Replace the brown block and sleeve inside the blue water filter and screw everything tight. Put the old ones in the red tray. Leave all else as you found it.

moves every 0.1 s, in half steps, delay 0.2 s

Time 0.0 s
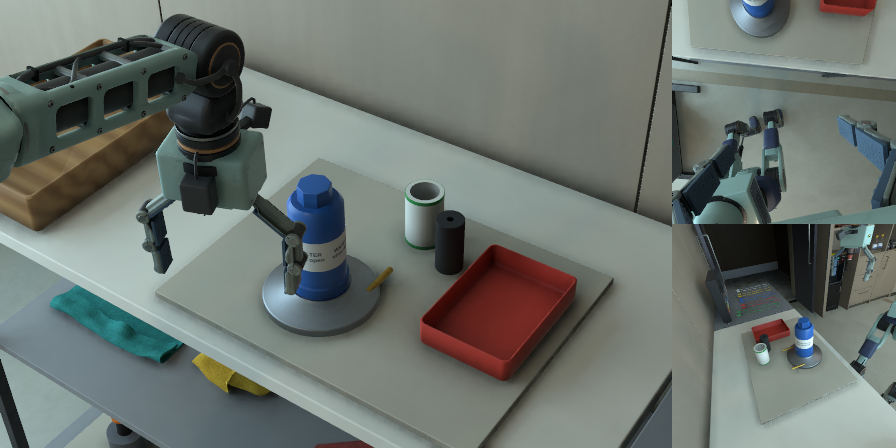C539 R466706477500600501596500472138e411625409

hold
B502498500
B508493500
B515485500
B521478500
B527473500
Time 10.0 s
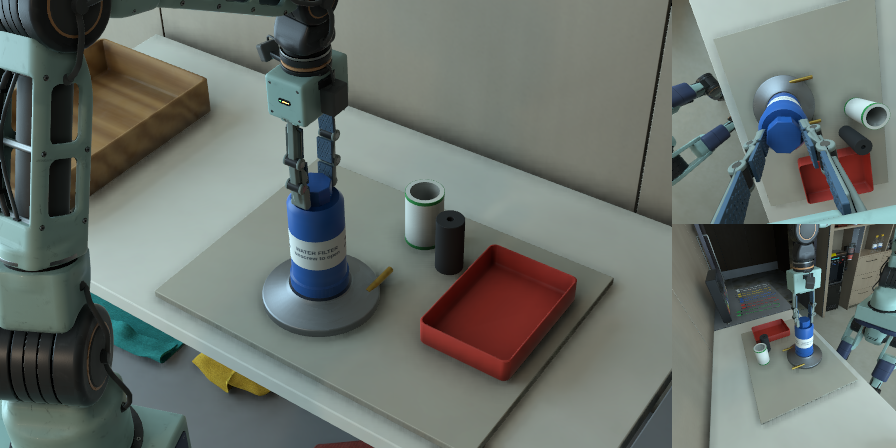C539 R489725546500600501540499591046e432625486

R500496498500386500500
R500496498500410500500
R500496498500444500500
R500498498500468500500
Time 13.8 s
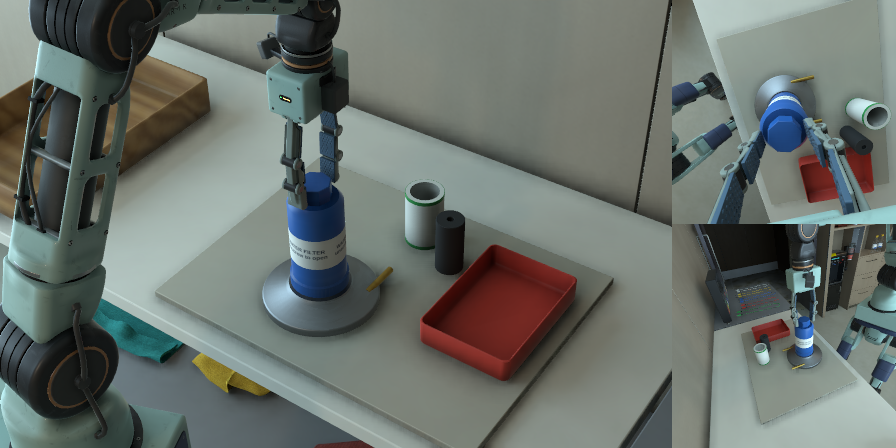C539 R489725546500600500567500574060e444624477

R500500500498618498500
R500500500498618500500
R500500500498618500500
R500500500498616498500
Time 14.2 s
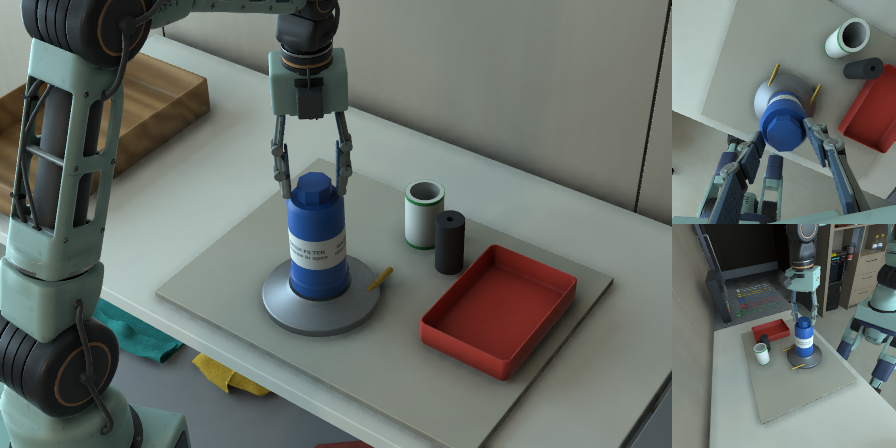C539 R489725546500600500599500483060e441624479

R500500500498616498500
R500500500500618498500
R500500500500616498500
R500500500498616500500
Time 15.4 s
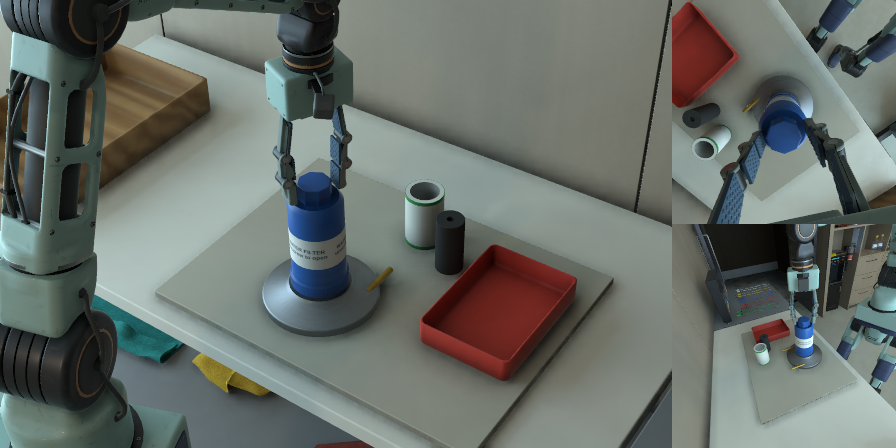C539 R489724545500600500404500473060e435624484

R500500500498616498500
R500500502498578498500
R500500500500528500500
hold
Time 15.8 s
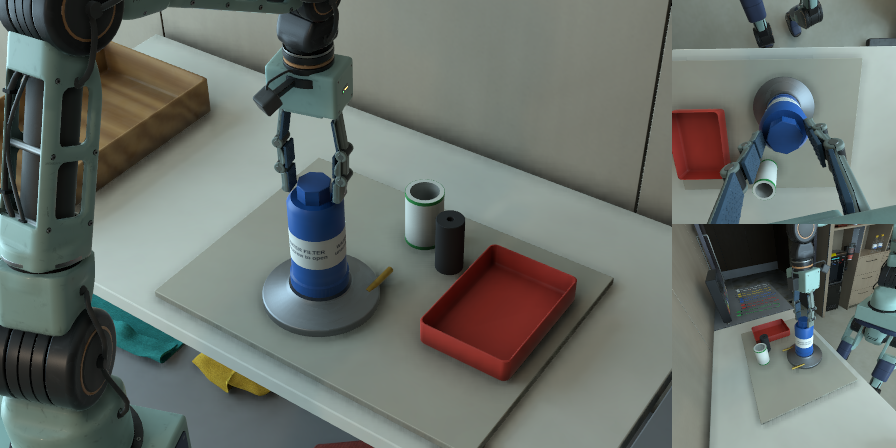C539 R489725546500600500416500554060e433625485

hold
R500500502500500500460
R500500500500500500460
R500500500500500500460
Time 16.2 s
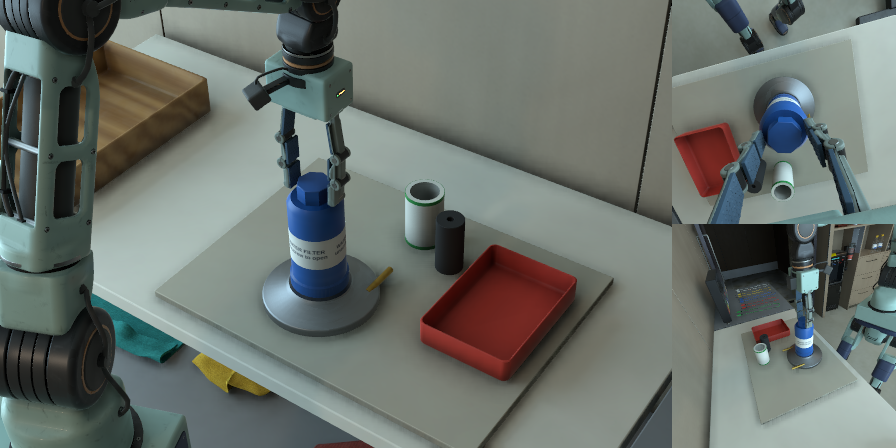C539 R489725545499600500419500559060e433625485

R500500500500500500460
R500500500500500500490
R500500500500500500490
R500500500500496500490
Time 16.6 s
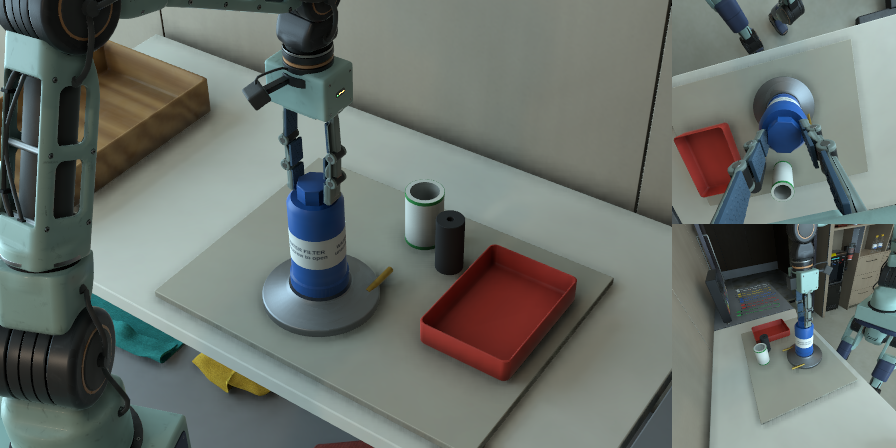C539 R489725546499600500419500559046e433625485

R500500500500462500500
R500500500502416500500
R500500500502394500500
R500498500502390502500
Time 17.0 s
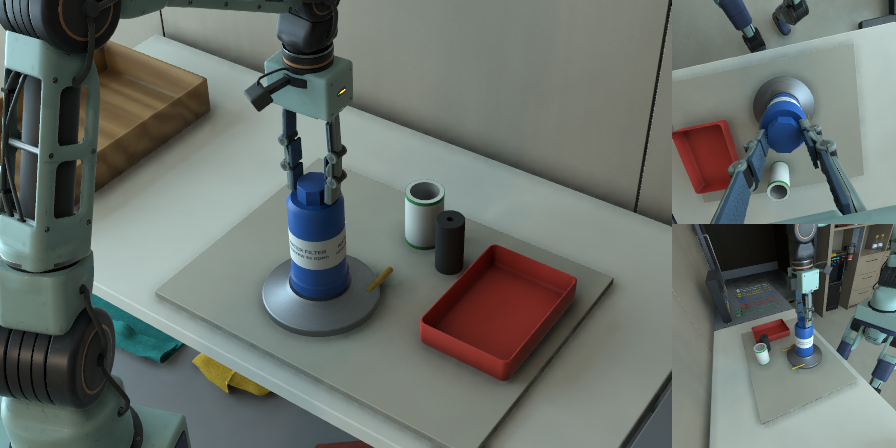C539 R489725546500600500409500541046e434624484

R500498500502388502500
R500498500502388502500
R500498500502392502500
R500498500502386502500
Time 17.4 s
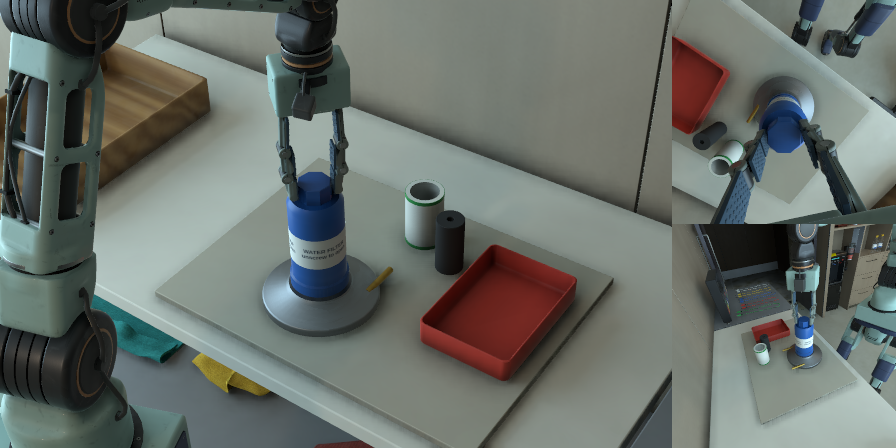C539 R489724546500600500409500459046e436624483

R500498500500386502500
R498498500500388502500
R498498500500390502500
R498498498500388502500
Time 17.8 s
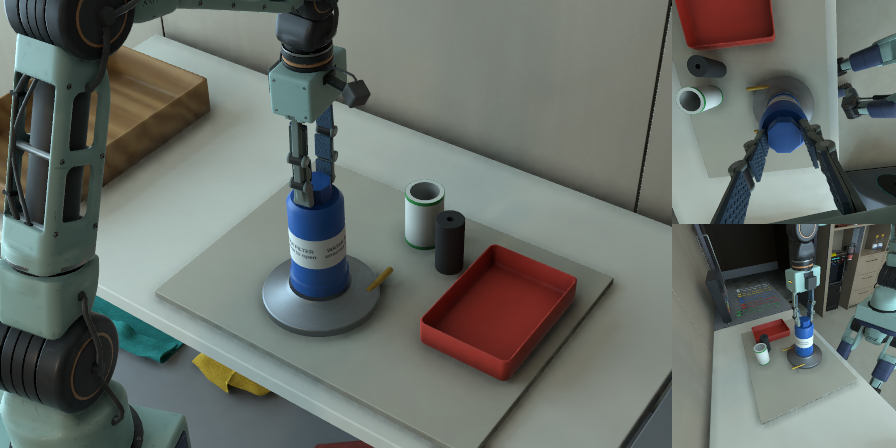C539 R489724546501600500472500404046e438624481

R498498498502388504500
R498498498502390504500
R498498498502388504500
R498498498502390504500
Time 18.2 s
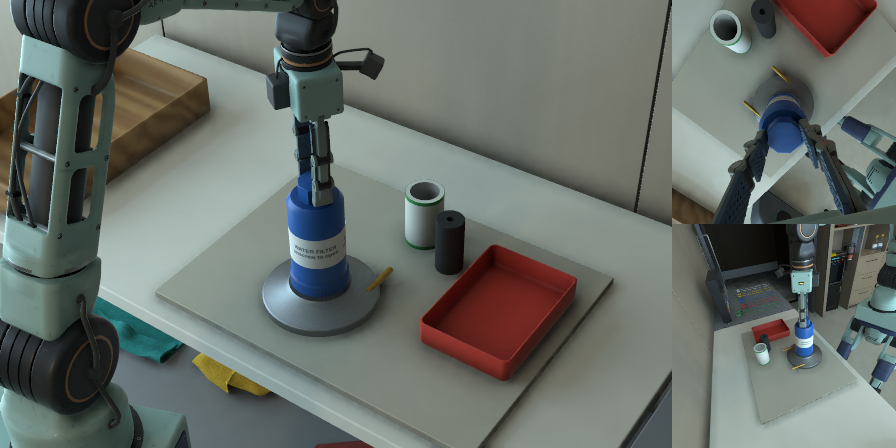C539 R489724546501600499553499415046e440624480

R500498498502390504500
R500498498502390504500
R500498498502388506500
R500498498500388506500
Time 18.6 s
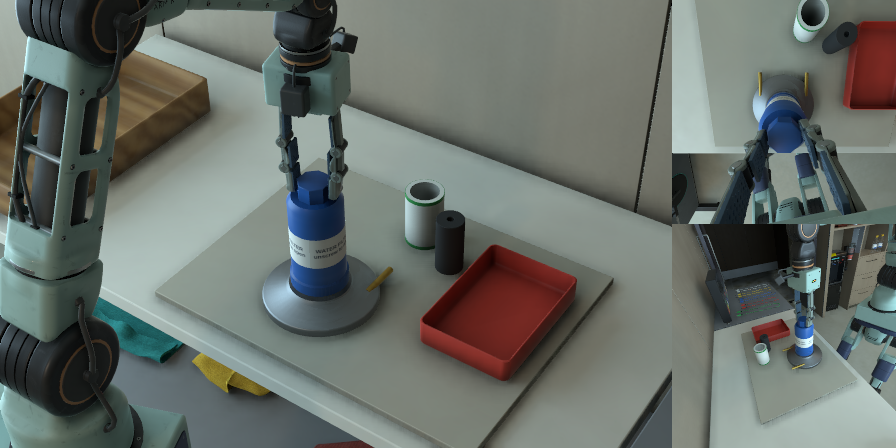C539 R489724546502600500599498484046e441624478

R500498498500390506500
R500498498498388504500
R500496498498390504500
R500496498498388502500
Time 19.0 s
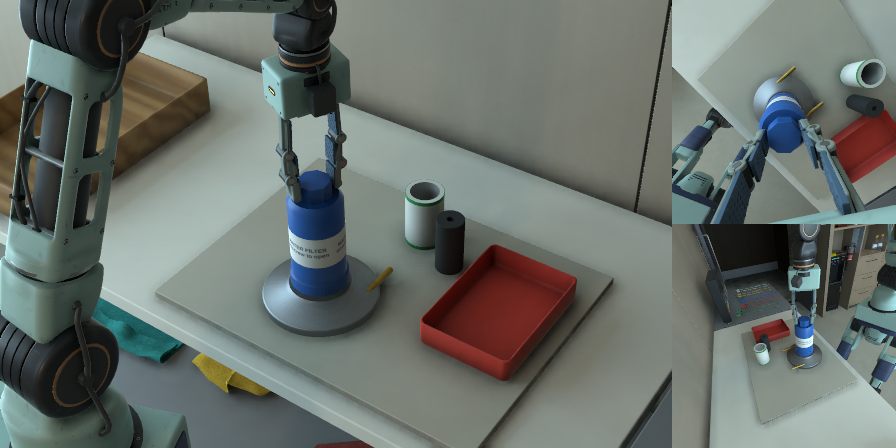C539 R489724546501600501583498556046e442623477

R500496498498386502500
R502494498498388502500
R502494498498388500500
R500492498500392500500
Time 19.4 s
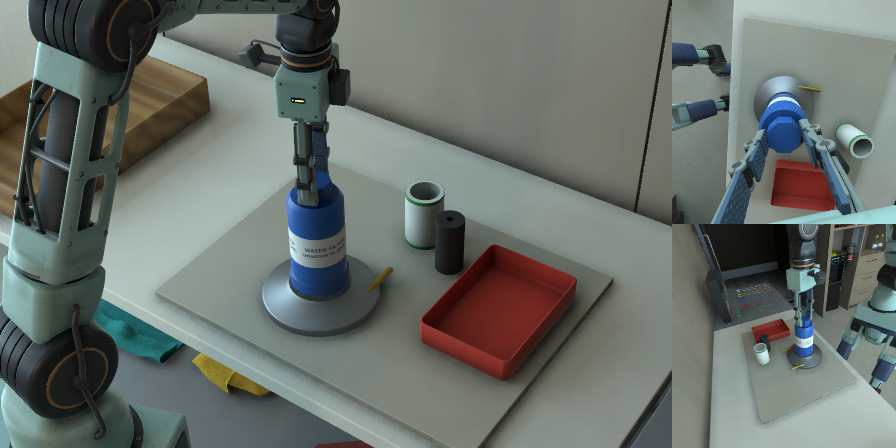C539 R489724546500600501513499599046e444624476

R500492498500418500500
R500492500500450500500
R500494500500470500500
R500494500500472500500
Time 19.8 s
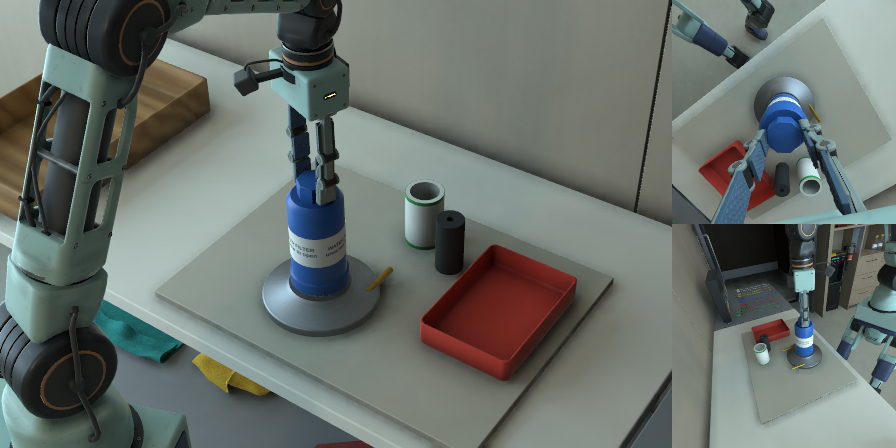C539 R489724546500600500438500578046e446624475

R500494500502472500500
R500494498502474500500e510500492
R500496498500474500500e531504481
R500502498500474500500e551512470
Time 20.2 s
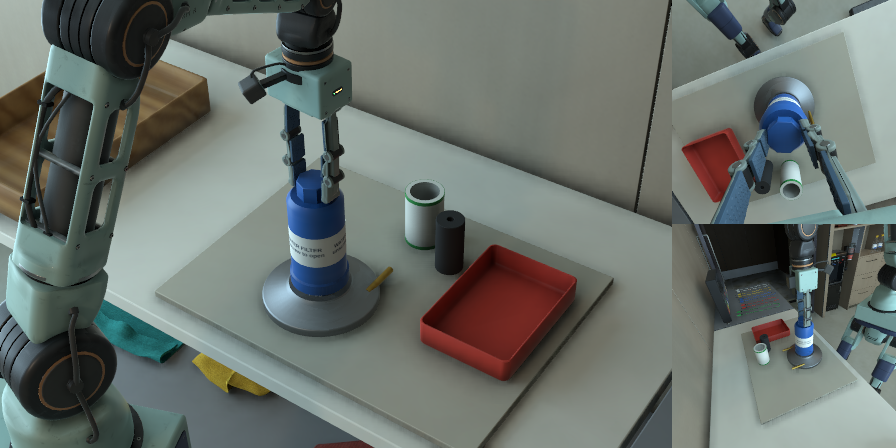C539 R489723546500600500423500563046e448624474

R502498500500480502500e545512472
hold
R498498502500498500500
hold
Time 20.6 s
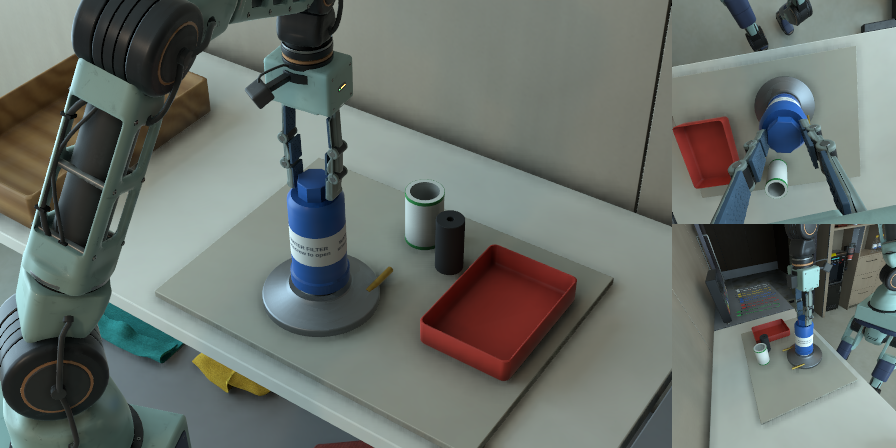C539 R489723545500600500414500551046e455626469

hold
R500484500
R500462500e496496488
R500434500500530500500e486492489
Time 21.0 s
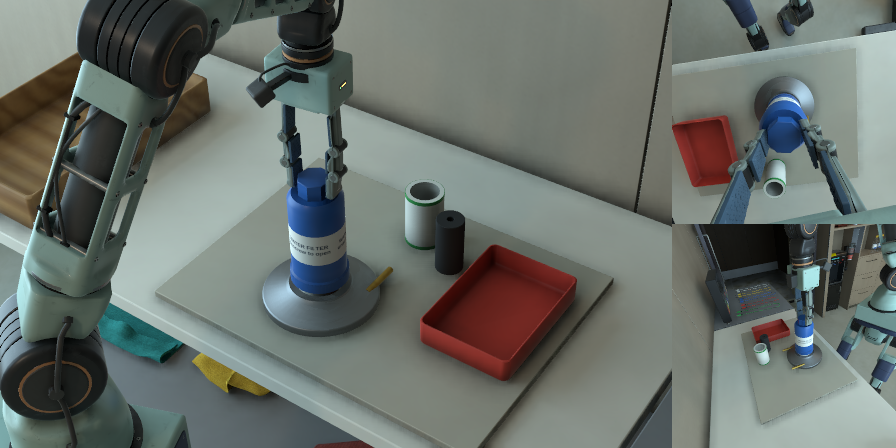C539 R489723545500600499413500550046e455626469

R500408500500578500500e470488495
R498396502498606500500
R500396502498612498500
R502412500498612498500
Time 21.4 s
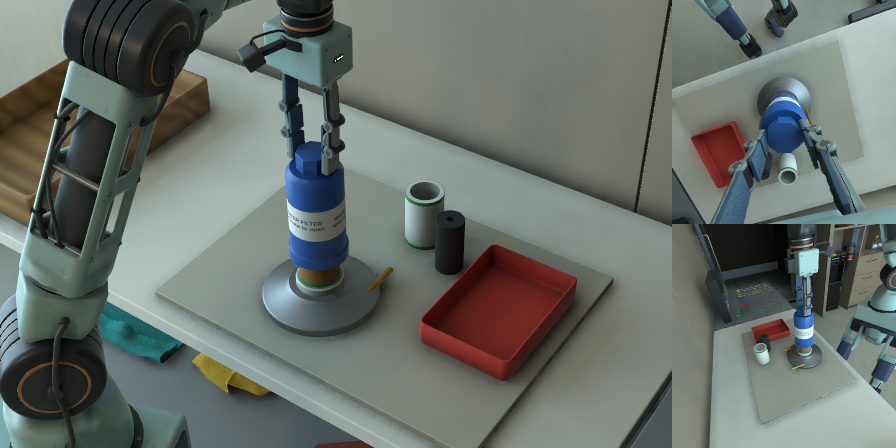C539 R489706545499600500439500579046e450624468

R500432500498612500500
R500458500498582500500
R500484500498536500500
R500498500500508500500
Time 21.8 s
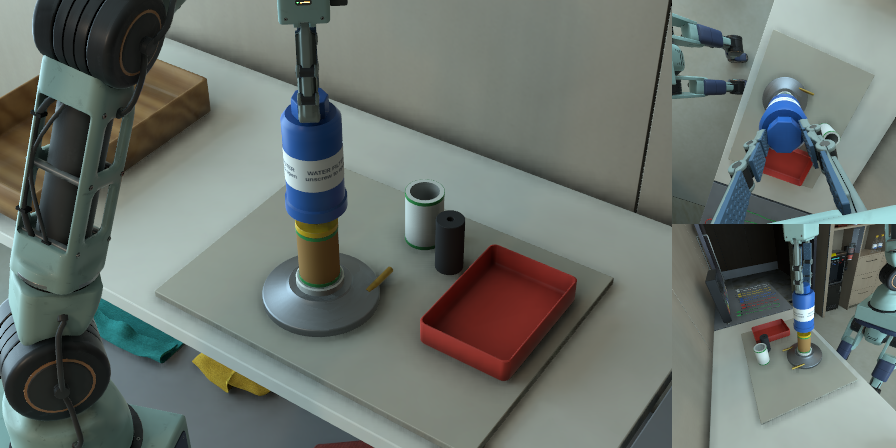C539 R489689546500600500510500600046e446623469

hold
hold
R494490502500512498500
R484478507500530498500
